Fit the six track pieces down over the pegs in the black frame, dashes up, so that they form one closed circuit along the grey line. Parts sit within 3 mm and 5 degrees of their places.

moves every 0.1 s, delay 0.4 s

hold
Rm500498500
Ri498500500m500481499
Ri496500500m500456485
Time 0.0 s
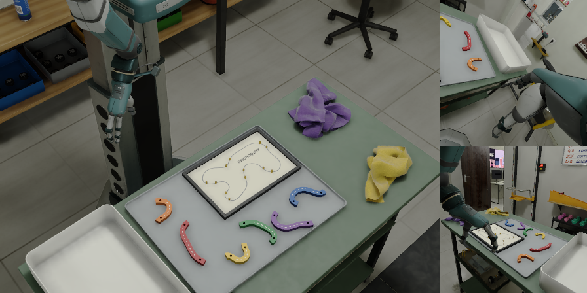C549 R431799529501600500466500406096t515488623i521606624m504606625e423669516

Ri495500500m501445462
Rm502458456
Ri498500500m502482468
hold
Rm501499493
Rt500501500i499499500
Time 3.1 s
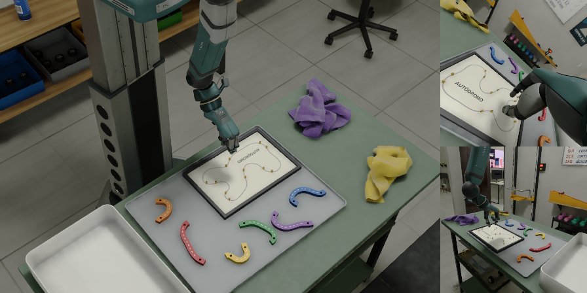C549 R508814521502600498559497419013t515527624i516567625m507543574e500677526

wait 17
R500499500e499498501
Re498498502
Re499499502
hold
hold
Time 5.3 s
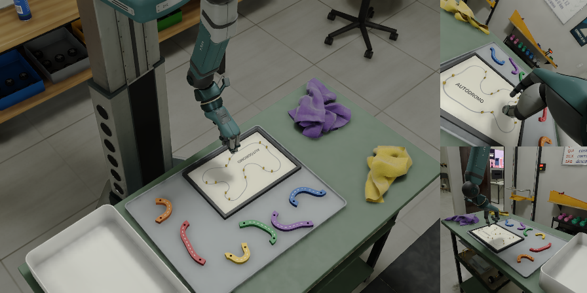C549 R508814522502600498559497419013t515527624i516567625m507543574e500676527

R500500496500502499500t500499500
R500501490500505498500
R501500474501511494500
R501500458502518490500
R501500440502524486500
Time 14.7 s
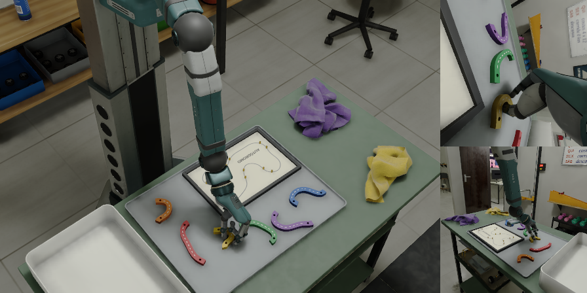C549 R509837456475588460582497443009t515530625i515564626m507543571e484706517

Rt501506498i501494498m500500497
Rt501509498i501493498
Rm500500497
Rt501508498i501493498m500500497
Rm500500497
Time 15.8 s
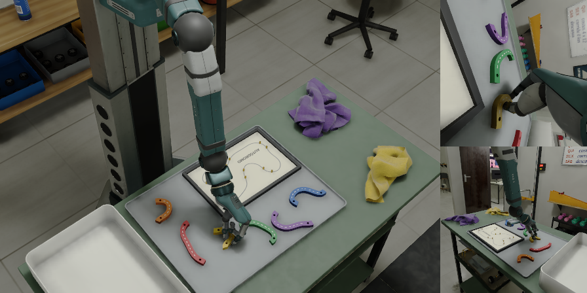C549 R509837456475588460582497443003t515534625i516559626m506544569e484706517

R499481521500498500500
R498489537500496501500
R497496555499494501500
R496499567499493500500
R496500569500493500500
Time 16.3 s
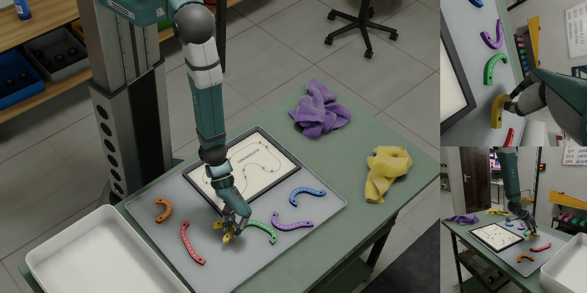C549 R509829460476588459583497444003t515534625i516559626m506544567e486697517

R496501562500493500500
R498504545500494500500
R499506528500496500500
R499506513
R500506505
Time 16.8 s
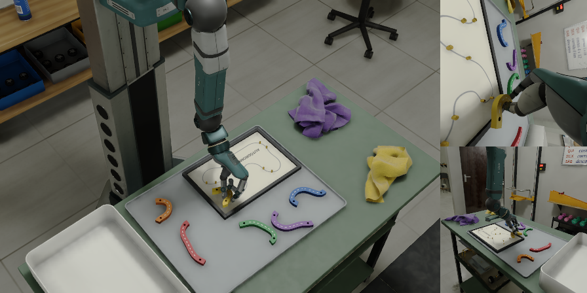C549 R508828494480587455590497456003t515534625i516559626m506544567e494692521

hold
R500502500
hold
hold
hold
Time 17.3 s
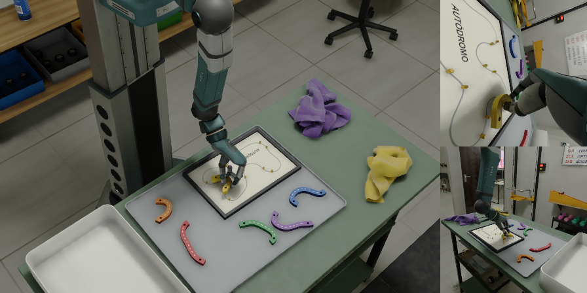C549 R508830499482587455591497458003t515534625i516559626m506544567e496696523

R501500500500499501500
R501501501500498502500
R500502501
R500504501
R500506500
R500507500
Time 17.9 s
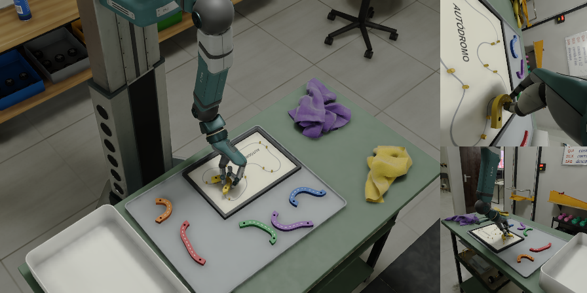C549 R508831499481587454591498459003t515534625i516559626m506544567e497696523

R500506500
R500506500
hold
R500502500
hold
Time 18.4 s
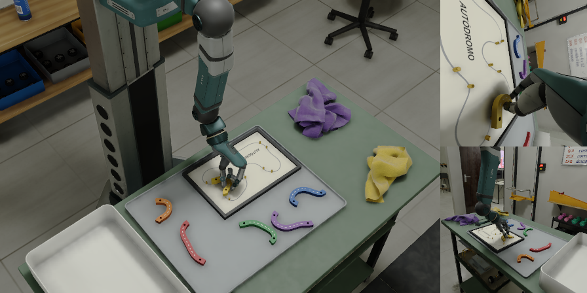C549 R508834500481587454591499459003t515534625i516559626m506544567e497699523

hold
hold
Rt500504499i500496499
Rt500501500i500499500
Rt500498500i500502500
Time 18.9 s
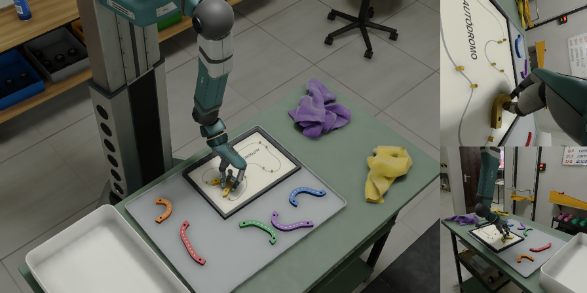C549 R508835500481587454591499459003t515534625i516559626m506544567e496700523

Rt500496500i499504500
Rt500495499i499506499m500500502
Rm500499503
Rt500499500i500502500m500499504
Rm500499504
Rt500501500i500499500m500500502
Rm500500502
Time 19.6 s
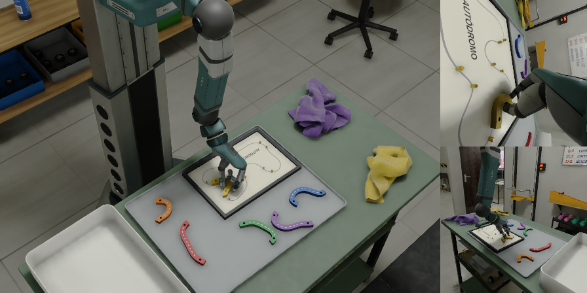C549 R508835500481587454591499459011t515529624i515565625m506544569e496700523

Rm500501502
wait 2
R500496500t500498500i500502500m500500501
R500490500
R503485500501501499500t500498500
R510483500503503497500
R526487499509507491500
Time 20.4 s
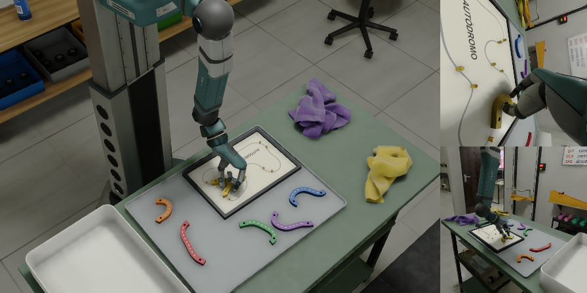C549 R508834500481587454591499459010t515529624i515565625m506543574e496699523

R544494497514513486500
R562498497520518481500
R574498497524523479500
R576499498525525479500
R570500499523524482500
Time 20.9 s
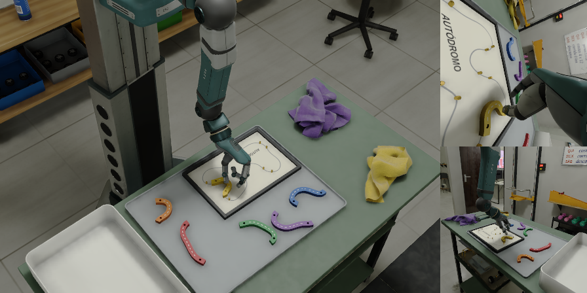C549 R516828499486592463588494452013t515527624i515566625m506543574e500691526

R554501500518519486500
R536502500512513491500
R517507501506507495500
R506509500
R501508500
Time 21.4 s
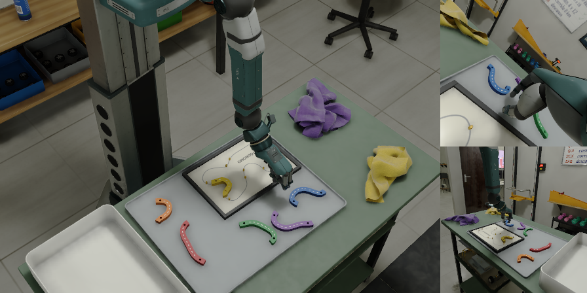C549 R555828498516599505556495417013t515527624i515566625m506543574e511693534

R500505500
hold
hold
hold
R500502500
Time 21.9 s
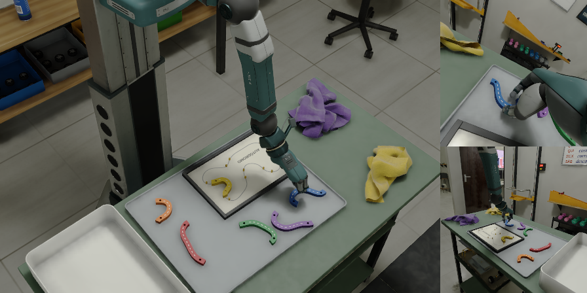C549 R560831498521597509550497414013t515527624i515566625m506543574e512698536

R500505500
R500509500
R500511500t500502500i500498500
R499509500t500505499i500495499m500500499
R499506500t500504500i500497500m500501500
Rt500504499i500497499m500500499
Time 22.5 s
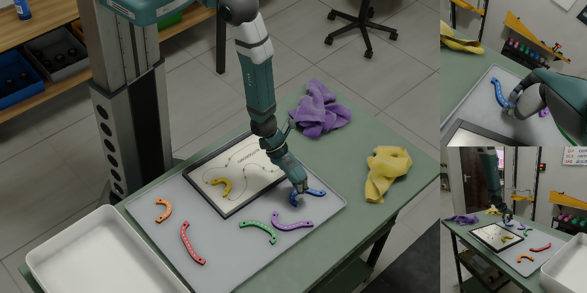C549 R560834498521597509550497414013t515527624i515566625m506543574e511701536

R500501500t500500501i500500501m500500501
Rt500502499i500497499m500500499
Rt500502500i500497500m500500501
Rt500504500i500495500
Rt500498501i500501501
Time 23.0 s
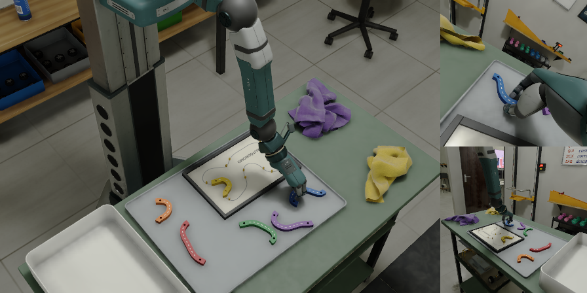C549 R560837498521597509550497414007t515531624i515563625m506543574e511703536

Rt500502499i500498499m500500499
Rt501503498i501497498m500500497
Rt501506498i501494498
Rt500505499m500500497
Rm500500497
Rm500500497
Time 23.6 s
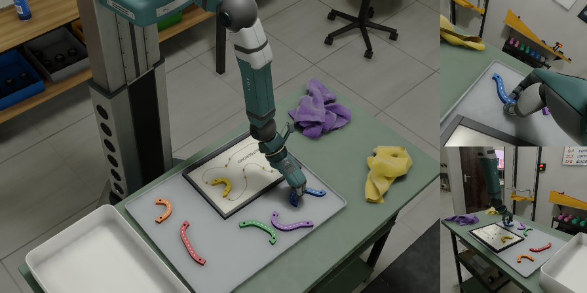C549 R560837498521597509550497414004t515533624i516560625m506544573e511704536

Rm500500497
Rm500500497
R500500499500499501500
R499500499498497503500
R498499497495490507500
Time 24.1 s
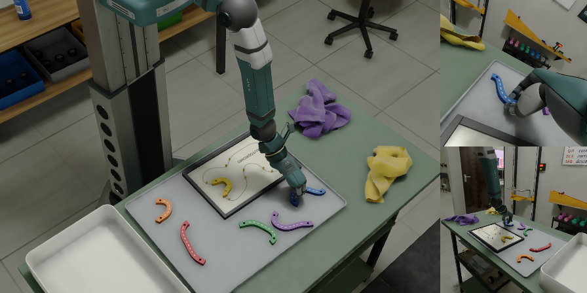C549 R560837498521597509550497414004t515533624i516559625m507544568e511704536

R497499496491483511500
R495499494486475515500
R493500493482470517500
R491500493478468516500
R491501494477470513500
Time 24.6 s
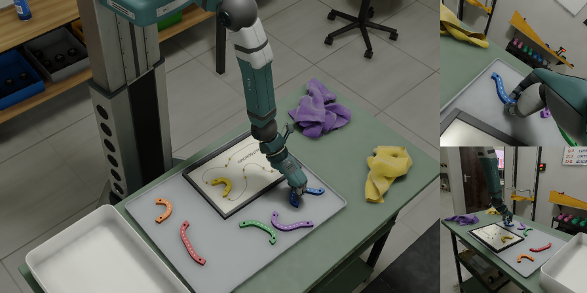C549 R559837497510599504562497422004t515533624i516559625m507544567e511703536

R491501495479476510500
R493501495483482506500
R495501497489489504500
R497501499494495502500
hold
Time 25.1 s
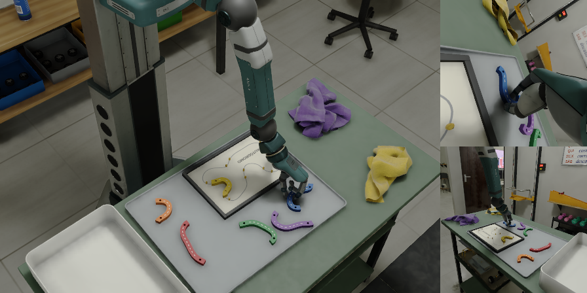C549 R553837492490593464595497468004t515533624i516559625m507544567e511703535

R499500500
R500500499500500500500
hold
R500500500t501504499i500497499
Rt500501500i500499500
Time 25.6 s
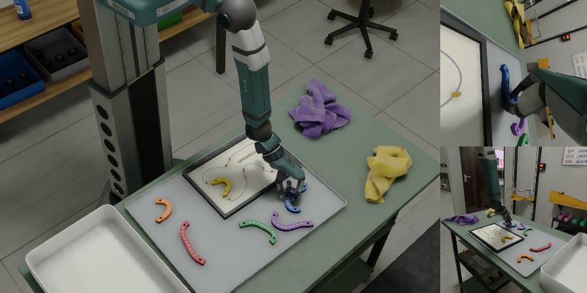C549 R552837491491589456597497475004t515533624i516559625m507544567e511704535

Rt500499500i500501500
Rt500498500i500502500
hold
hold
Rt500504500i500497500m500500507
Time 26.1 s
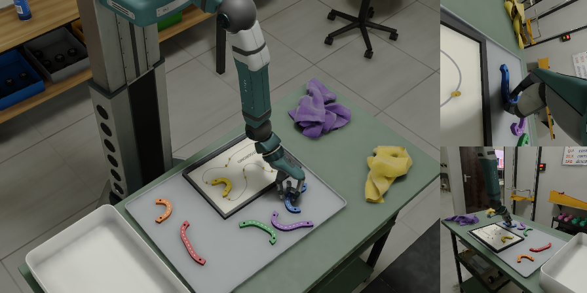C549 R552837491491589456597498475005t515532624i516560625m507544567e511704535

hold
hold
Rt500501499i500499499
Rt501504499i501496499m500500498
Rm500500497
hold
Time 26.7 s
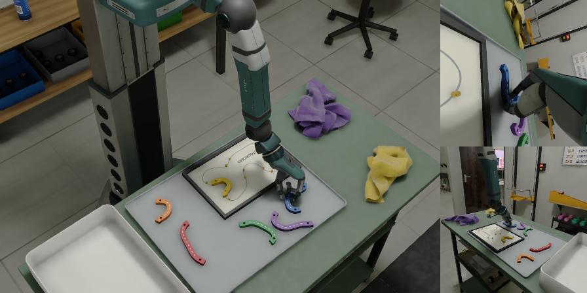C549 R552837491491589456597497475004t515533624i516560625m507544573e511704535

Rt500505499i500496499m500500497
Ri500495499m500500497
R500499500m500500497
R500496500m500500497
R499491500
R496482501
R491476503500501500500
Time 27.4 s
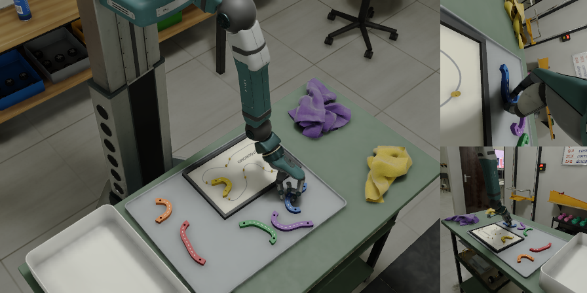C549 R552837491491589456597497475004t515533624i516559625m507544569e511704535

R476480509500502500500
R459488514501504500500
R442495520501506500500
R431499524501508500500
R425500526501510500500
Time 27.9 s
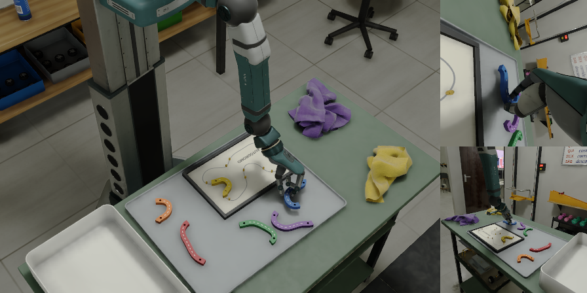C549 R548828493491589456596497474004t515533624i516559626m507544567e510694534

R424501526501511500500
R427501525501512500500
R434502523500512500500
R450503517500509500500
R466505511500507501500
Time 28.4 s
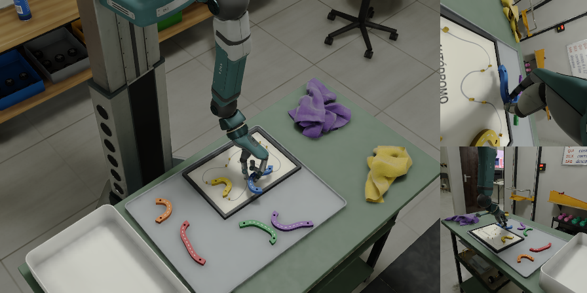C549 R517827505486590459592497461004t515533624i516559626m507544567e501691526

R482506504
R492507501
R498505499
R500503499
hold
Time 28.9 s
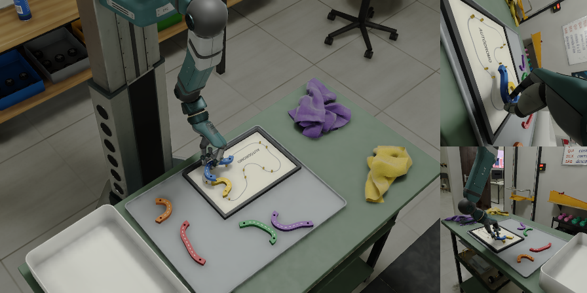C549 R491828516479590463584497447004t515533624i516559626m507544567e491698520

R500501500
hold
hold
hold
R500499501501502498500
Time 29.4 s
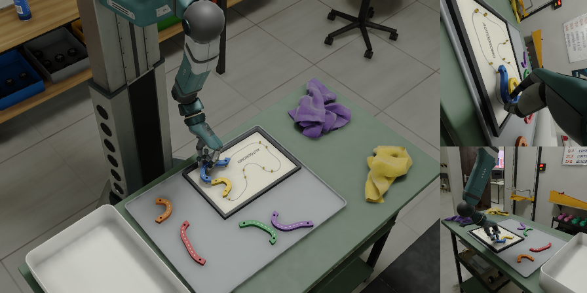C549 R490830516479590462584497446004t515533624i516559626m507544567e491699520

R500500502501504496500
R500501502501503497500
R500503501
R500506500
R500508500
R500508500
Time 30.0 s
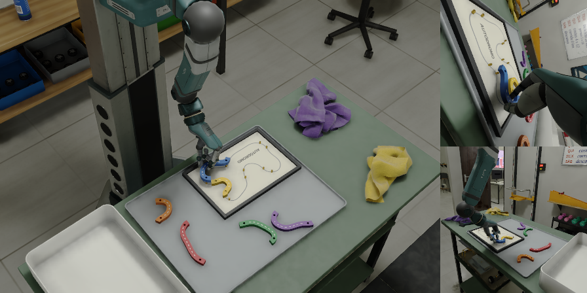C549 R490830517481591464582495443004t515533624i516559626m507544567e491700520

R500507500
R500505500
hold
R500501500
hold
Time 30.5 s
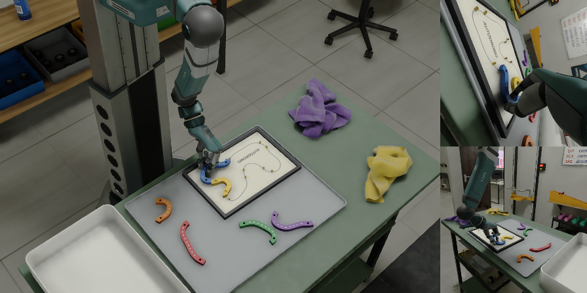C549 R490834516481591464582495443004t515533624i516559626m507544567e490703520

hold
hold
Rt501502499i501498499
Rt500501500i500499500
Rt500498500i500502500
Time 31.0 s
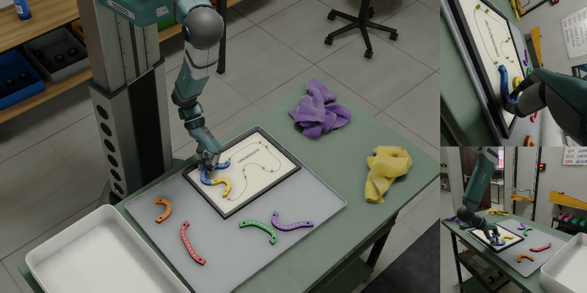C549 R490835516481591464582495443005t515532624i516560626m507544567e490704520

Rt500496500i499504500
hold
Rt500498500i499504500m500500501
Ri500502500m500499503
Rm500498504
Rm500499504
Rm499499503
Rm499500502
Rm500500502
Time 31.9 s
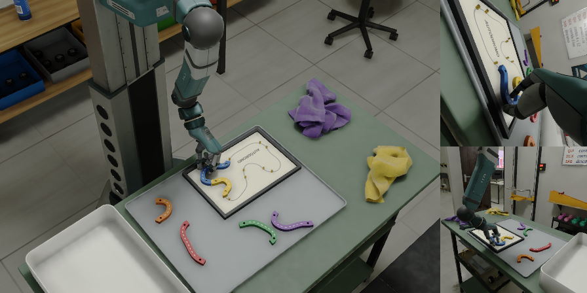C549 R490835516481591464582495443010t515529624i515565626m507543569e490704520

Rm500501502
R500498500t501498500i500502500
R500493500500501499500
R497488497501504498500t500498500m500501501
R493483493503509495500
R486484485505518490500
R478490477508528485500
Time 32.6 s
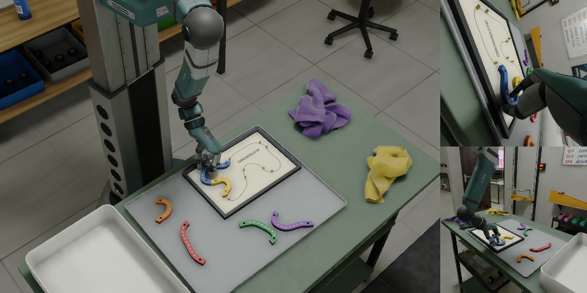C549 R490834516481591464582495443011t515528624i515566626m506543574e490703520

R472496471510535480500
R468499467509540477500
R465500466508541476500
R464500467507541475500
R465500469506539476500
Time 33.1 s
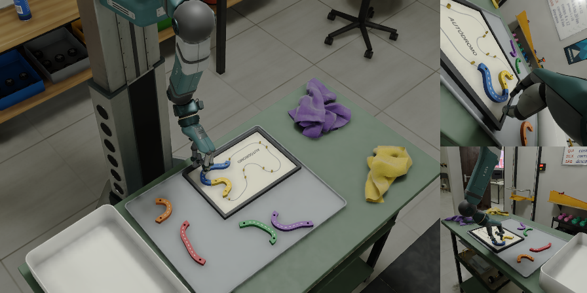C549 R482828508491598480551488415013t515527624i515567626m506544574e479695514

R467500472504535478500
R472501477503529482500
R480503485501520487500
R488506491500511493500
R494509496500505497500
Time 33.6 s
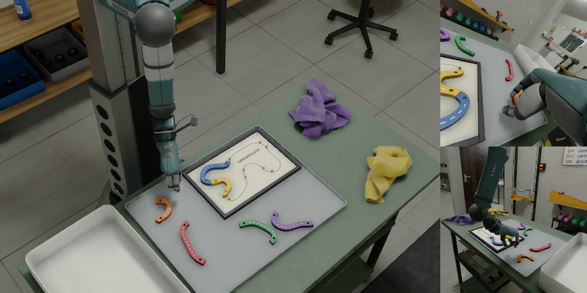C549 R467828494522597487484491402013t515527624i515567626m506544574e458694509

R498509499
R499507501
hold
R500501500
hold
